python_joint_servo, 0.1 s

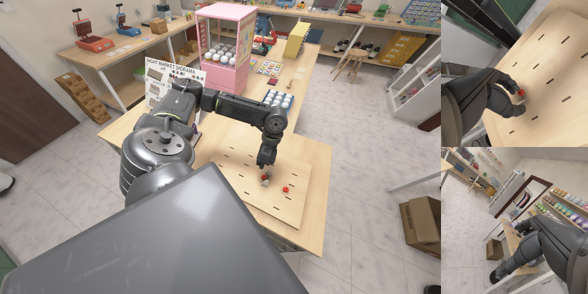R joints 12 103 14 123 78 -57 44, 480 -350 1312, 39 0 -92, 92 0 39, 81, tips 13 -10 103, 18 89 104, 3 90 105, -11 90 102, -24 88 86. L joints 60 61 -77 113 86 -79 -102, 419 237 950, 41 10 -91, 77 50 40, 31, tips 13 -18 105, 20 -61 105, 6 -61 106, -8 -34 56, -18 -32 50. Torso joints 812. Base. Head 57 54. Camera 93 62 1473, 32 50 -80, 84 -55 0
right.servo_j([0.215, 1.806, 0.247, 2.147, 1.364, -0.992, 0.766])
right.gripper.move(0.081)
right.move_thumb(0.013, -0.010, 0.103)
right.move_index(0.018, 0.089, 0.104)
right.move_middle(0.003, 0.090, 0.105)
right.move_ring(-0.011, 0.090, 0.102)
right.move_little(-0.024, 0.088, 0.086)
left.servo_j([1.054, 1.064, -1.337, 1.970, 1.510, -1.379, -1.786])
left.gripper.move(0.031)
left.move_thumb(0.013, -0.018, 0.105)
left.move_index(0.020, -0.061, 0.105)
left.move_middle(0.006, -0.061, 0.106)
left.move_ring(-0.008, -0.034, 0.056)
left.move_little(-0.018, -0.032, 0.050)
torso.move(0.812)
base.move(0.000, 0.000, 0.000)
head.move(0.994, 0.935)

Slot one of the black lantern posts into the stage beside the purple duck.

right.servo_j([0.206, 1.793, 0.262, 2.148, 1.359, -1.003, 0.762])
left.servo_j([1.269, 0.856, -1.592, 1.660, 1.847, -1.444, -1.928])
left.move_middle(0.006, -0.060, 0.106)
left.move_little(-0.018, -0.033, 0.050)
head.move(0.991, 0.935)
